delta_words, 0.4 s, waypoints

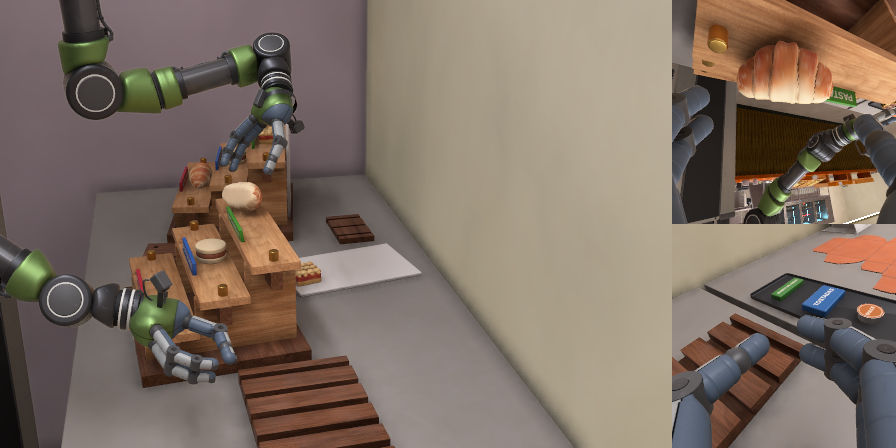R -165 611 1029, 78 26 -57, -59 0 -81, 21, tips 0 -20 145, 12 18 147, -12 19 147. L -161 484 1519, -37 78 -50, 66 -15 -73, 105, tips 0 62 146, 12 -61 147, -12 -61 147. Base. Camera 753, 0 37 93, 100 0 0

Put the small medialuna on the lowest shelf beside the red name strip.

R right 0 tipaway 0 close 1t500500500i500501500m500500500 L right 10 down 6 away 7 tipnear 2 tipleft 1 close 1t500500500i500500500m500500500 B500500500
